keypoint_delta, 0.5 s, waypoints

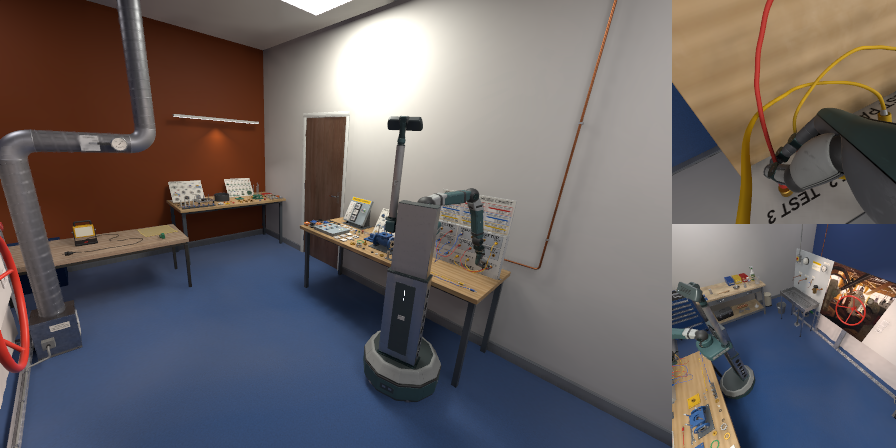R 1179 843 1903, 82 54 -21, -41 80 44, 0, tips 21 38 124, 20 51 126, 6 45 63. Base. Camera 1711, 2 28 96, 100 -5 0

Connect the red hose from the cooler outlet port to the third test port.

R511501506502496502502496502t495512496i499486494m500499501 B500500500
